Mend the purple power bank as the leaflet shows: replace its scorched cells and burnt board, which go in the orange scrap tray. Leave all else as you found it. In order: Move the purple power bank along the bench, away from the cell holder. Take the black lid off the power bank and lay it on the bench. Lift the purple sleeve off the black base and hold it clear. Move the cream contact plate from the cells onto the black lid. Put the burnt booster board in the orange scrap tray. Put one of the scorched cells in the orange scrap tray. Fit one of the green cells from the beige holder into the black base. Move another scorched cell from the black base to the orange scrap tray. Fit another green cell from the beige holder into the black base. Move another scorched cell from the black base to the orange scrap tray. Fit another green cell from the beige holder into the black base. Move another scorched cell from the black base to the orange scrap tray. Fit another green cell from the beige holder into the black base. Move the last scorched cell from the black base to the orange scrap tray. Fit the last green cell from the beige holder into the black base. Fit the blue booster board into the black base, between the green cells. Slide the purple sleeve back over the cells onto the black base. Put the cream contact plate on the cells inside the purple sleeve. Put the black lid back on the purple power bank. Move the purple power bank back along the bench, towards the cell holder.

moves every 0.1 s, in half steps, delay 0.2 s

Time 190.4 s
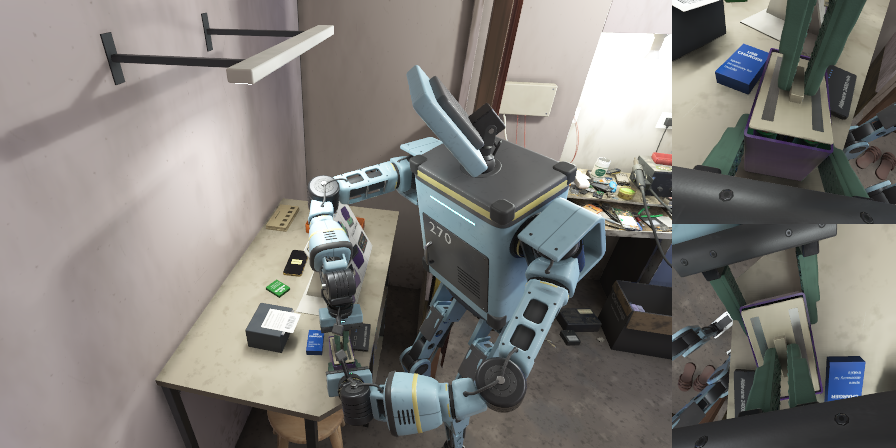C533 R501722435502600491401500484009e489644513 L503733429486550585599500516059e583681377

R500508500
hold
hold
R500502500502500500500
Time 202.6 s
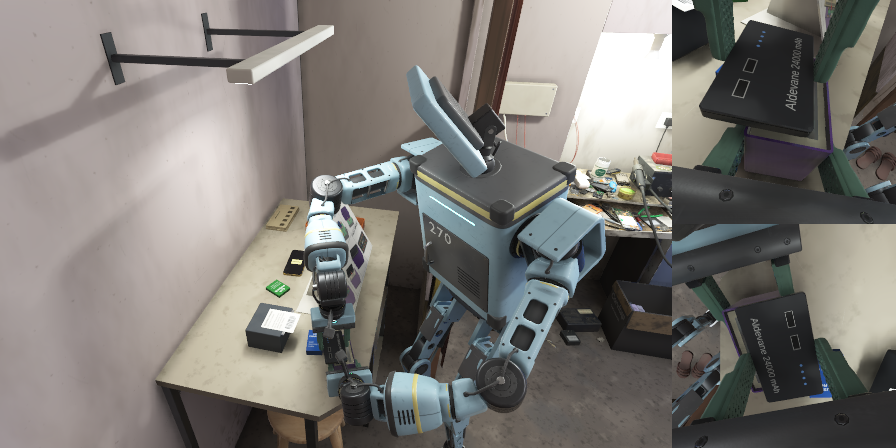C533 R495718433500600500401500484059e491641507 L503733429486550585599500516059e583681377

R514504503494500503500
R529508505486500505500e492492519
R527508505486500505500e492492519
R515508505490500505500e495496513
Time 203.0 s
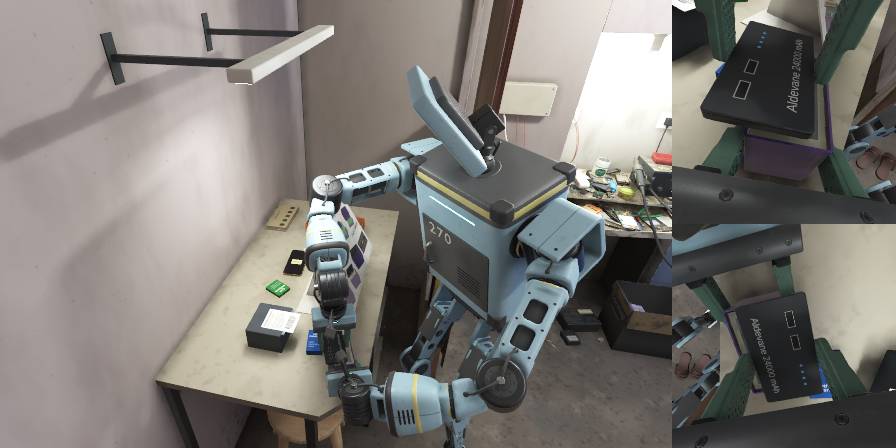C533 R497718433498600497401498484059e490640509 L503733429486550585599500516059e583681377

R506510503
R504508500
R504506500
R506504501500500498500
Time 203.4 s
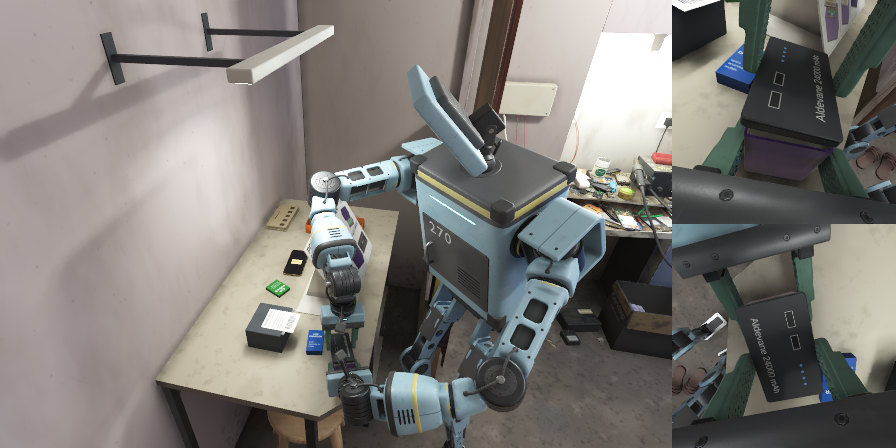C533 R500720434495599491401494484059e489640511 L503733429486550585599500516059e583680377

R504504502501500492500
R502506502501500488500
R498506504501500490500
R497504506502500496500
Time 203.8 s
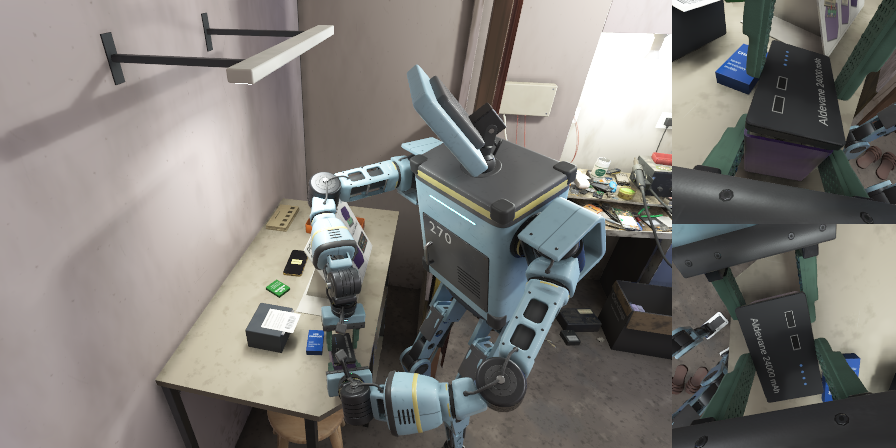C533 R501721434499600492401497484059e489641511 L503733429486550585599500516059e583680377

R497508506506500501500
R498510502510500503500
R498508502510500501500
R498506502
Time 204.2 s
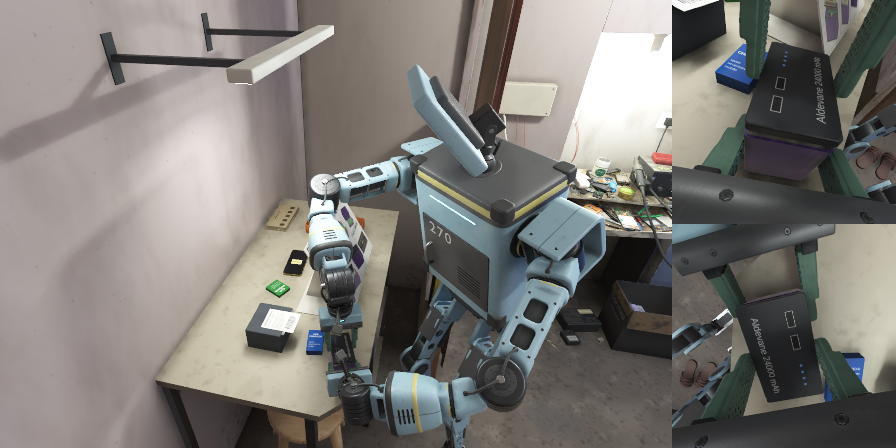C533 R501721435501600495401500484059e490642510 L503733429486550585599500516059e583680377

hold
hold
R498500502
R498492502
R498484502
